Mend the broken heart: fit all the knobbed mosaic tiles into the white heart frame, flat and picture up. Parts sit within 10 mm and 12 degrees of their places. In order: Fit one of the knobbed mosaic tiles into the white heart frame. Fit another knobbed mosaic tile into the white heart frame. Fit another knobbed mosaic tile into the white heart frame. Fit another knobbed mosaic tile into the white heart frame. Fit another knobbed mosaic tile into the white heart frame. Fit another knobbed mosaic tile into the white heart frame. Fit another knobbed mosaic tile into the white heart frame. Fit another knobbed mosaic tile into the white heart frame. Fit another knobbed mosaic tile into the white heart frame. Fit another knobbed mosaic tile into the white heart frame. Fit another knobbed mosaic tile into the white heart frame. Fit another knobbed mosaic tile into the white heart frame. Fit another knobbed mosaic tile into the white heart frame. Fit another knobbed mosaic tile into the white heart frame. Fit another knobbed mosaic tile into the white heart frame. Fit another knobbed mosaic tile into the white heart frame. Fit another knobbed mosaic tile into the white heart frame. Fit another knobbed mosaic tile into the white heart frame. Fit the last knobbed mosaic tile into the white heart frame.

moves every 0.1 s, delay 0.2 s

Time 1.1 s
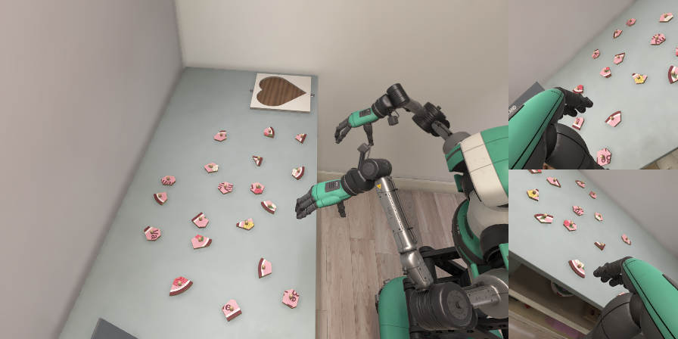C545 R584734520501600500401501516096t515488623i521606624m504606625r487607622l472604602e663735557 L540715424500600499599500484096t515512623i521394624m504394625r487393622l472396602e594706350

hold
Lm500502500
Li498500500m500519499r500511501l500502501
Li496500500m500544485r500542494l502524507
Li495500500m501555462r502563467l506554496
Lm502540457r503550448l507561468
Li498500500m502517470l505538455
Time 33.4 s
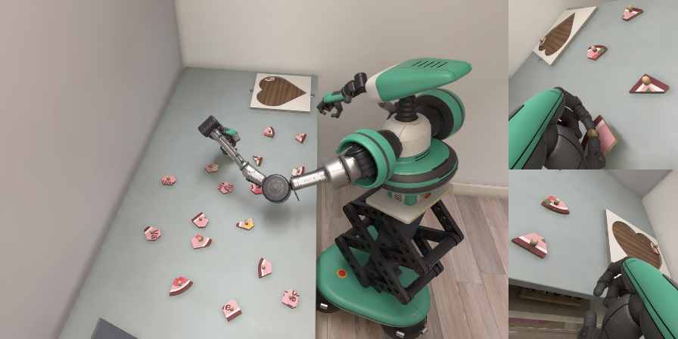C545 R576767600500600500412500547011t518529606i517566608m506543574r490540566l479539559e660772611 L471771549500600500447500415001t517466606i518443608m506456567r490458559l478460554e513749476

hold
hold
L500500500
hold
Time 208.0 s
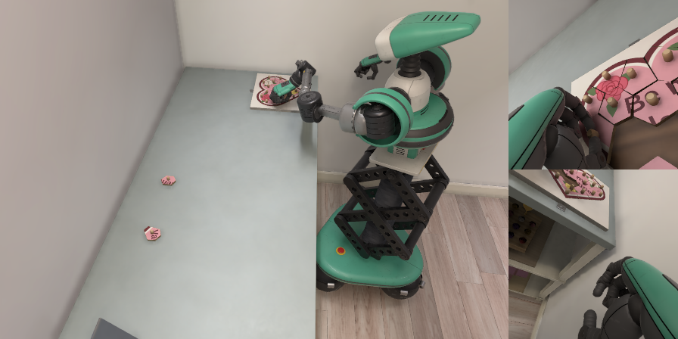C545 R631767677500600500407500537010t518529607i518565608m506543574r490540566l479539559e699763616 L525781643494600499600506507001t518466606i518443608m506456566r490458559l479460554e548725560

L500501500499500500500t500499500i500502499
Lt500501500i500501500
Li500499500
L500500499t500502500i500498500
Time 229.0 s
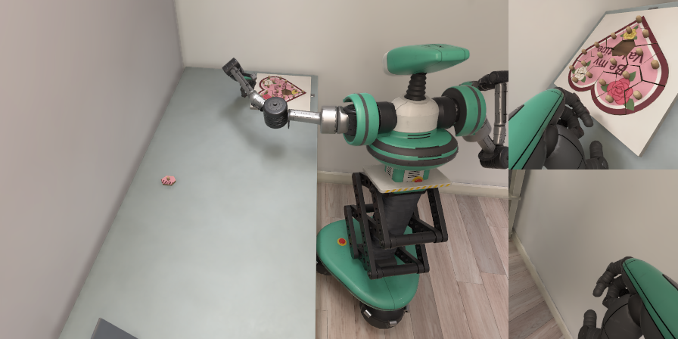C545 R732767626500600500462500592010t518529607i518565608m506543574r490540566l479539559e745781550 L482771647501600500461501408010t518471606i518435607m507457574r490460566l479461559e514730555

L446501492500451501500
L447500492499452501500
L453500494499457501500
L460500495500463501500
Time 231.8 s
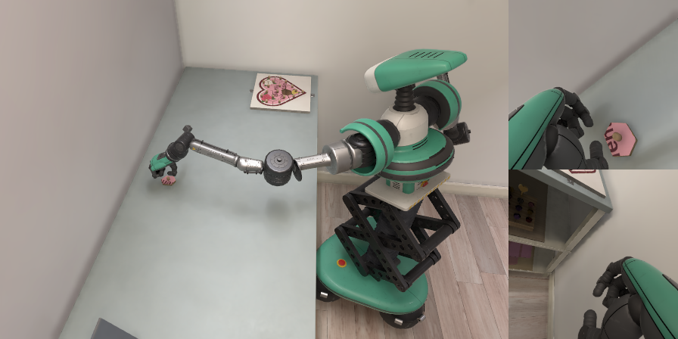C545 R667767646501600500420500560010t518529607i518565608m506543574r490540566l479539559e718781587 L409771512500600500599500485010t518471606i518435607m507457574r490460566l479461559e513729481

L502509509
L503517514
L502519511
L501517504
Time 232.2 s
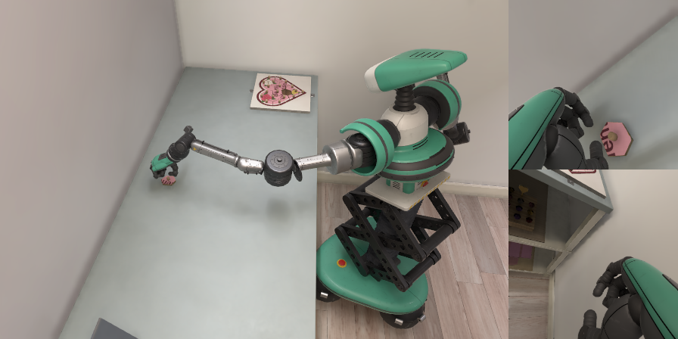C545 R667767646500600500420500560010t518529607i518565608m506543574r490540566l479539559e717781587 L410775516500600500599500485010t518471606i518435607m507457574r490460566l479461559e513730481

L500513501
L500509500
L500506500
L500503500
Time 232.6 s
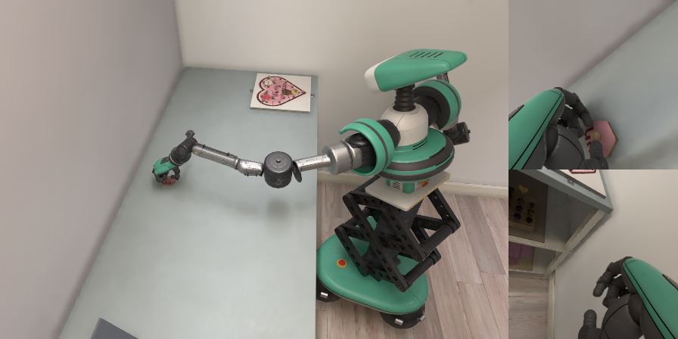C545 R667767646500600500420500560010t518529607i518565608m506543574r490540566l479539559e717781587 L410781517500600500599500485010t518471606i518435607m507457574r490460566l479461559e513732482

L500501500
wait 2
L500500499t500497500i500502500
L500500499499500500500t500495500i501505500
hold
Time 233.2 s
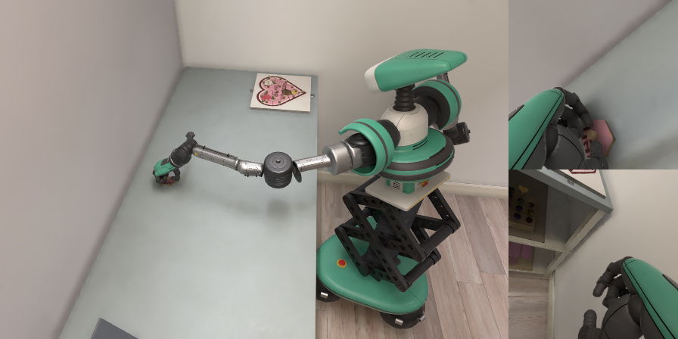C545 R667767646500600500420500560010t518529607i518565608m506543574r490540566l479539559e717781587 L410782517500600500599500485010t518471606i518435607m507457574r490460566l479461559e513732482

L501500499501500500500i501505500
Lt500498500i500505500
hold
Lt500502500i499500500
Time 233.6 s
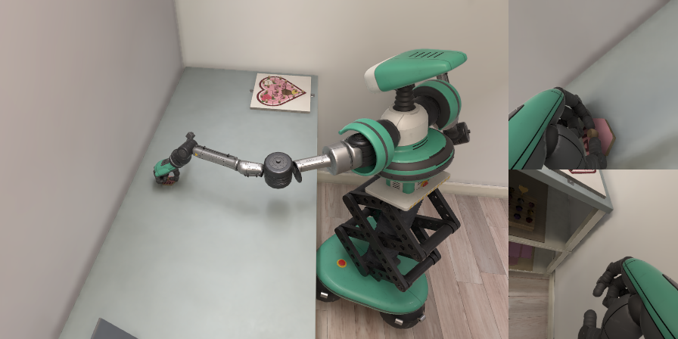C545 R667767646500600500420500560010t518529607i518565608m506543574r490540566l479539559e717781587 L411782517500600500599500485003t518466606i519441608m507457574r490460566l479461559e513732482

L500499501t500499498i500502498m500500498r500500498l500500499
L500494500m500500497r500500497l500500497
L500489500t500497499i500503499m500500497r500500497
L502482502m500500497r500500497l501500497
L505478506500502500500m500500497r500500497
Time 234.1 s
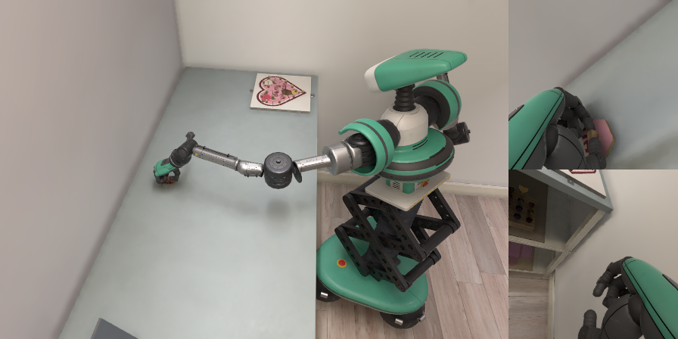C545 R667767646500600500420500560010t518529607i518565608m506543574r490540566l479539559e717781587 L411781517500600500599500485002t518466605i519443607m507457572r490460565l479461558e513732481

L513480515500504500500i500503499m500500497r500500497l500499498
L522485526500506500500m500500497r500499498
L531492537500509500500t501497499i501504499m500499498r500499498l500499499
L537496545500512500500
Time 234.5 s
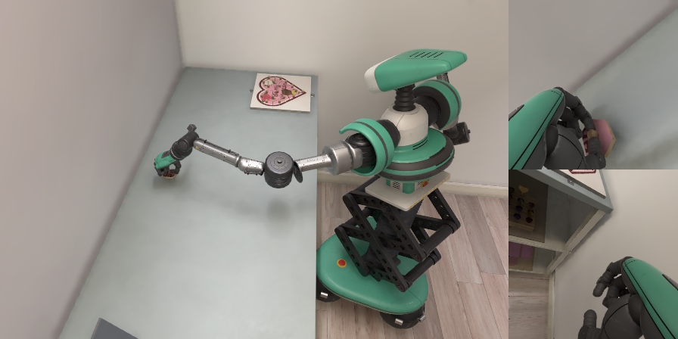C545 R667767646500600500420500560010t518529607i518565608m506543574r490540566l479539559e717781587 L415772522500600500598500481001t517466606i518443608m507457568r490460561l479460555e514730478

L540498549500513500500
L541499550500513499500
L541500549500512499500e499497502
L541500550500512499500e498498506
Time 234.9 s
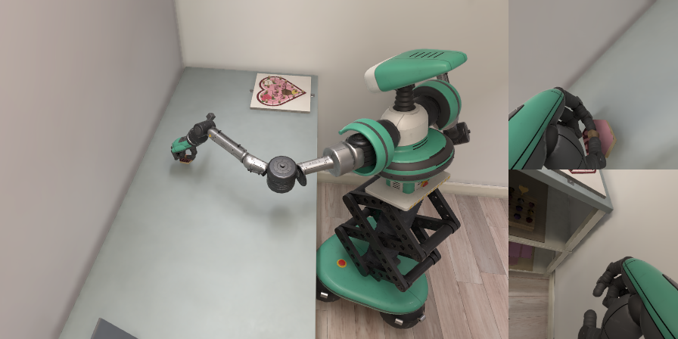C545 R667767646500600500420500560010t518529607i518565608m506543574r490540566l479539559e717781587 L428771539499600500594501466002t518466606i519443608m507456567r490459560l479459554e516730474

L541499550500513499500
L541501550500513499500
L540500549501513500500
L541500549501513500500
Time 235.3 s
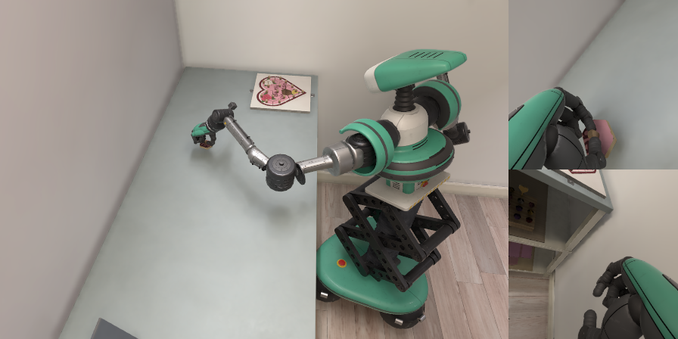C545 R667767646500600500420500560010t518529607i518565608m506543574r490540566l479539559e717781587 L447771560500600499586500449002t518466606i519444608m507456567r490459559l479459554e515730477

L541500549500512500500
L540500549500512500500
L541499549500512499500e496502530
L541499549500513499500e497501533
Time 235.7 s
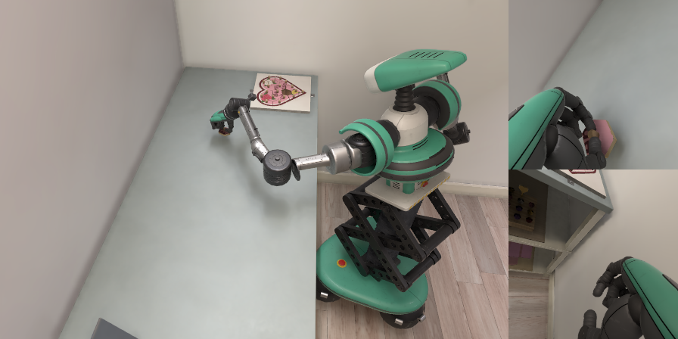C545 R667767646500600500420500560010t518529607i518565608m506543574r490540566l479539559e717781587 L465771582499600500575500434002t518466606i519444608m507456567r490459559l479459554e512732486

L540499549500513500500e499502534
L540501549501512500500e500503537
L541500549501512500500
L541500548500512500500
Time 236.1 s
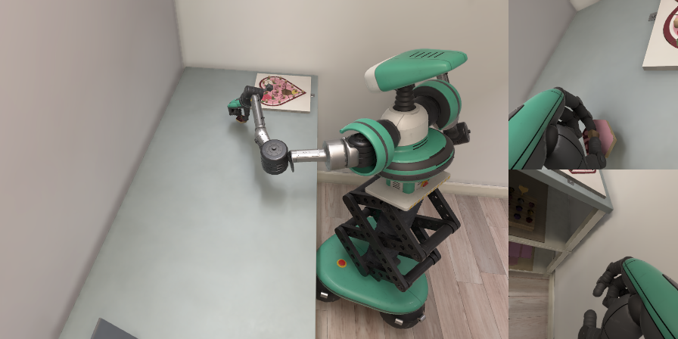C545 R667767646500600500420500560010t518529607i518565608m506543574r490540566l479539559e717781587 L485771606500600500559500419002t518466606i519444608m507456567r490459559l479459554e511733505

L540498549500512500500
L540499549501512500500
L541500549501513500500e515498543
L541500548501513500500e519496544
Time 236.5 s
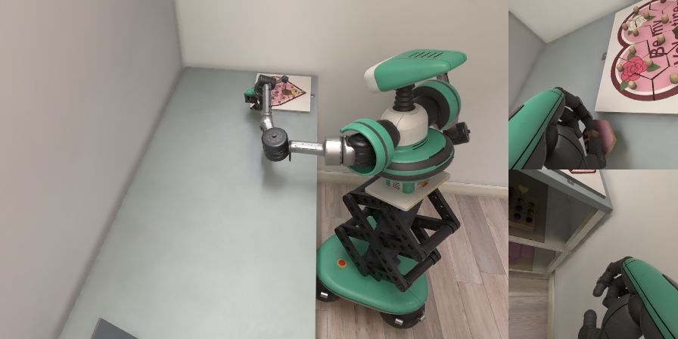C545 R667767646500600500420500560010t518529607i518565608m506543574r490540566l479539559e717781587 L500771625500600499545499411002t518466606i519444608m507456567r490459559l479459554e513735519

L541499549501512500500e524497545
L540500548500512500500e529497546
L536501544500511501500
L531500538501509500500
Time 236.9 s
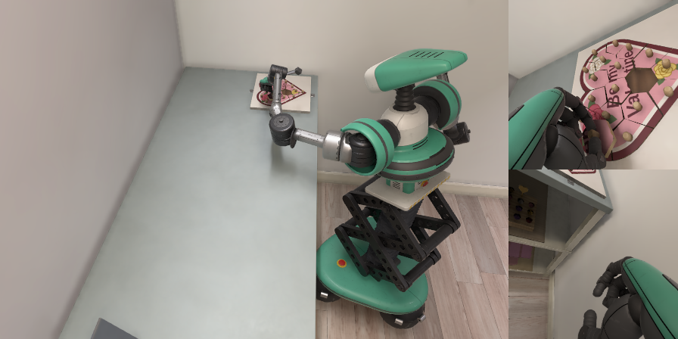C545 R667767646500600500420500560010t518529607i518565608m506543574r490540566l479539559e717781587 L521771649501600500525500403002t518466606i519444608m507456567r490459559l479459554e526733544

L523501528501507500500
L516502519501505500500
L509502511501503500500
L504502506
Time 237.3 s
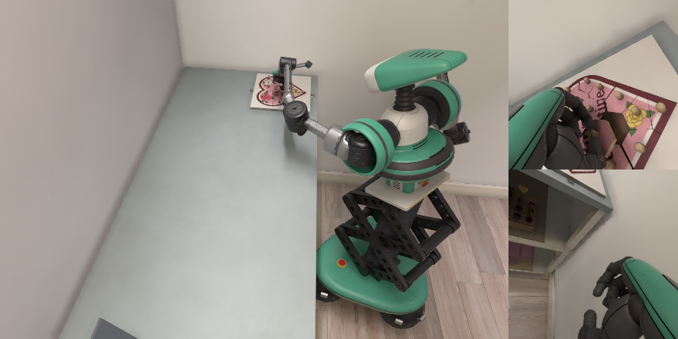C545 R667767646500600500420500560010t518529607i518565608m506543574r490540566l479539559e717781587 L533772664500600499512499401002t518466606i519444608m507456567r490459559l479459554e538732557

hold
hold
hold
L499505499503499502500
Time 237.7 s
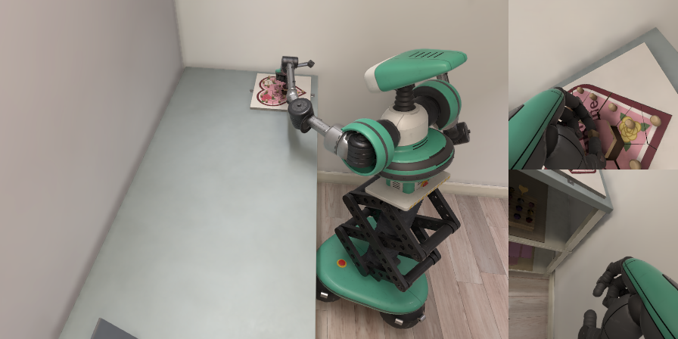C545 R667767646500600500420500560010t518529607i518565608m506543574r490540566l479539559e717781587 L535773667500600500510500401002t518466606i519444608m507456567r490459559l479459554e540732558

L499510499506499502500
L499511499
L500508499
L500504500
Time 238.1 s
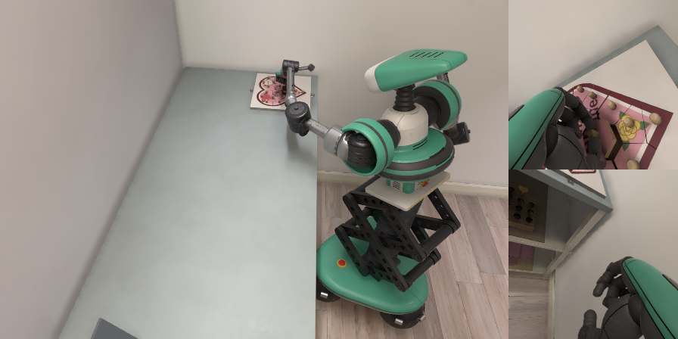C545 R667767646500600500420500560010t518529607i518565608m506543574r490540566l479539559e717781587 L535775667499600505511505401002t518466606i519444608m507456567r490459559l479459554e537735556

L500501500
hold
hold
L500500500500500502500
L500501500499500502500
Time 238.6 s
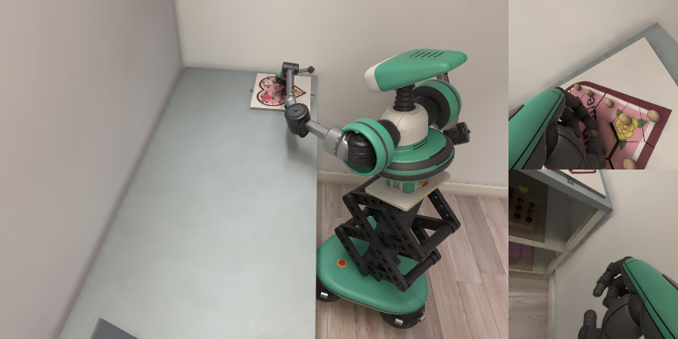C545 R667767646500600500420500560010t518529607i518565608m506543574r490540566l479539559e717781587 L535777667499600505511505401002t518466606i519444608m507456567r490459559l479459554e537736556

L500502500499500501500
L500504500
L500505499
L500504499
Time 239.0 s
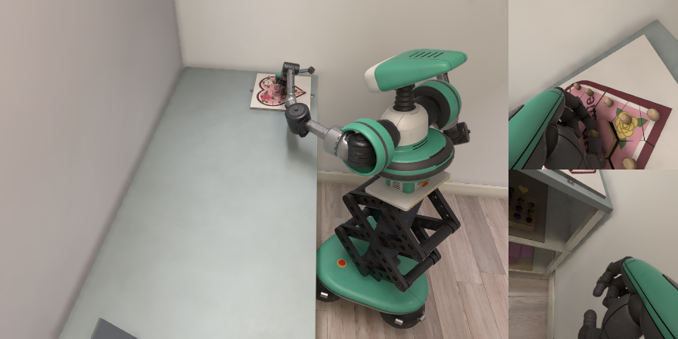C545 R667767646500600500420500560010t518529607i518565608m506543574r490540566l479539559e717781587 L534778667497600504511505401002t518466606i519444608m507456567r490459559l479459554e537736556

L500504500
L500504500
hold
hold
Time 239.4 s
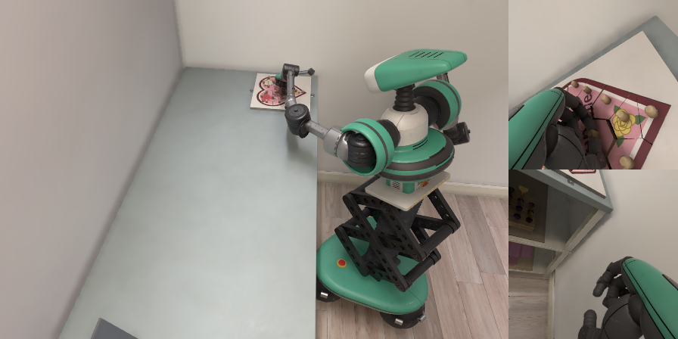C545 R667767646500600500420500560010t518529607i518565608m506543574r490540566l479539559e717781587 L534780667497600504511505401002t518466606i519444608m507456567r490459559l479459554e537737556

hold
L500499500500500501500t500499500i500502499
Lt499500500i500501500
Lt500501500i500499500
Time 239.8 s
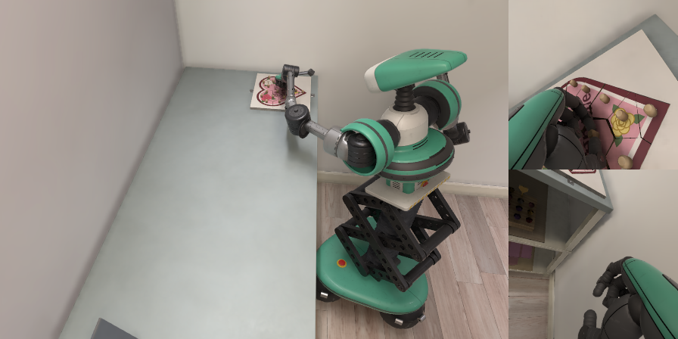C545 R667767646500600500420500560010t518529607i518565608m506543574r490540566l479539559e717781587 L534781666497600504511505401002t518466606i519444608m507456567r490459559l479459554e537737556

L500498500t500502500i500498500
L500491500t500503500i500497500
L500481499t500503500i500497500
L499469497t500504500i499494499m500501503r500500502l500500502e496483499
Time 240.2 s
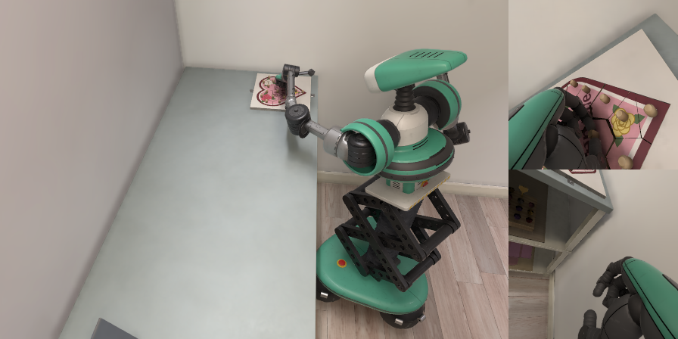C545 R667767646500600500420500560010t518529607i518565608m506543574r490540566l479539559e717781587 L534780667496600504511505401004t518468607i519442609m507456567r490459559l479459554e537736556

L495462494500500499500t500502499m500501505r500502503l500500503
L486465486500501499500m500500505r500502503
L477474477499503499500t500499500m499500504r500501503
L465484467499504499500l500500502
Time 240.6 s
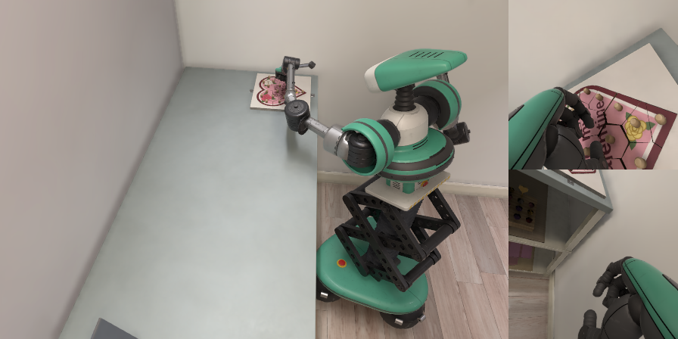C545 R667767646500600500420500560010t518529607i518565608m506543574r490540566l479539559e717781587 L533766665497600505511505401011t518472606i518436608m507457570r490460562l478460556e534730554

L458491461499504499500m500500502
L455495457499504499500r500499502e473500464
L456495457499505499500l500501501e477499465
L456496457498505499500
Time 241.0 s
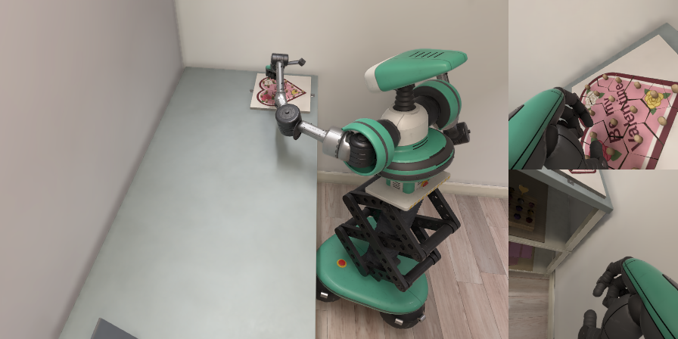C545 R667767646500600500420500560010t518529607i518565608m506543574r490540566l479539559e717781587 L520760652497600504506504400010t518471606i518435608m506457573r490461564l478460558e525730544

L456497457498504499500
L455497458499504500500l501501501
L456497458499504500500
L460497462498504499500
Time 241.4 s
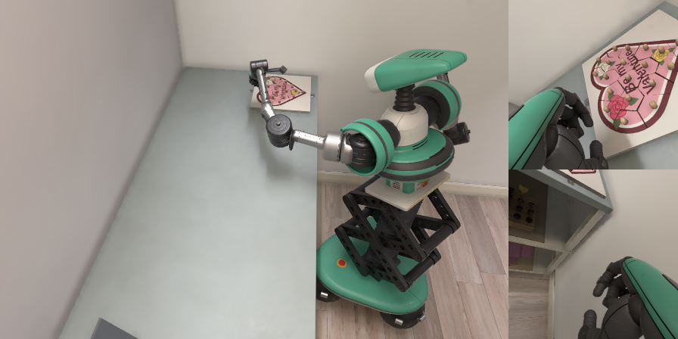C545 R667767646500600500420500560010t518529607i518565608m506543574r490540566l479539559e717781587 L498759631499600502499502400010t518471606i518435608m507456574r490460566l478461559e515731526

L466498467498504499500
L476498477
L484499485500501500500
L493499492500501500500e498496497
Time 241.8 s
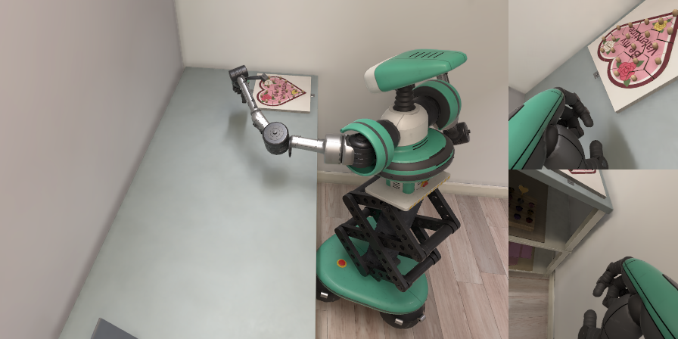C545 R667767646500600500420500560010t518529607i518565608m506543574r490540566l479539559e717781587 L483758617500600500493500400010t518471606i518435608m507456574r491460566l479461560e514731520

L498500497
hold
hold
hold
